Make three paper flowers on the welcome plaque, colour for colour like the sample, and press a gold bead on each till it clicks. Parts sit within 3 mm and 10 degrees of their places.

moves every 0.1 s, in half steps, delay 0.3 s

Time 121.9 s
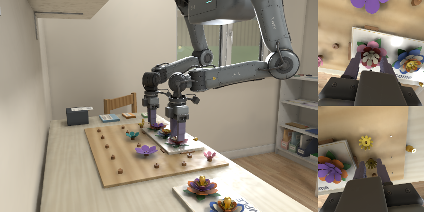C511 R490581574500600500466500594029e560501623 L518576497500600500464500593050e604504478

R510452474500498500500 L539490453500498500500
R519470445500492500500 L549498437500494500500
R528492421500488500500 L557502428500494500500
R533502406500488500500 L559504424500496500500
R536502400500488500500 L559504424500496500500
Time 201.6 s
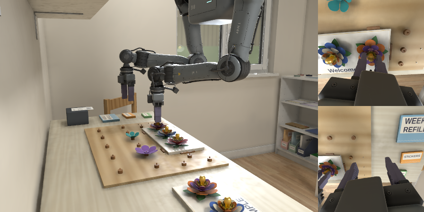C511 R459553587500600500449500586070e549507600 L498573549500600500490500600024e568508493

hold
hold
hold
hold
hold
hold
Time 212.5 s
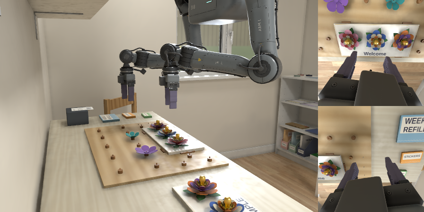C511 R459553587500600500449500586070e549508600 L512549519500600500482500598069e588507473

hold
hold
hold
hold
hold
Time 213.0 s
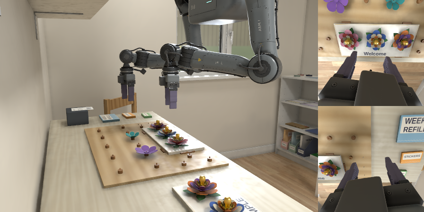C511 R459553587500600500449500586070e549508600 L512549519500600500482500598069e588507473

done
